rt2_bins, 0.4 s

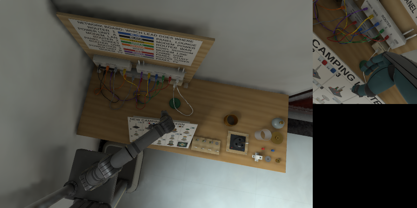R 442 -326 280, -31 -3 -95, 95 8 -31, 35, tips 13 15 105, 18 63 105, 3 64 105. Base. Camera 324 -296 1356, 19 2 -98, 18 -98 1

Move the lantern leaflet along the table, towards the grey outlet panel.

0 120 127 105 128 128 128 143 128 128 128 128 128 128 128 128 128 128 128 128
